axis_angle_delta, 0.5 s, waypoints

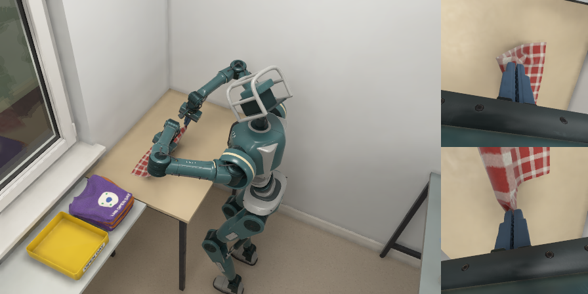R 466 -147 195, 28 -9 -96, 96 1 28, 2. L 465 142 195, 27 16 -95, 96 -14 25, 2. Base. Camera -294 1312 1649, 25 -67 -70, -91 -42 7

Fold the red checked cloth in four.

right position: -4.9 0.0 -3.1; rotation: 0.98 0.18 -0.02 0.8; gripper: 0.0
left position: -4.8 0.0 -3.1; rotation: -0.83 -0.02 0.56 2.0; gripper: 0.0
base: 0.0 0.0 0.0
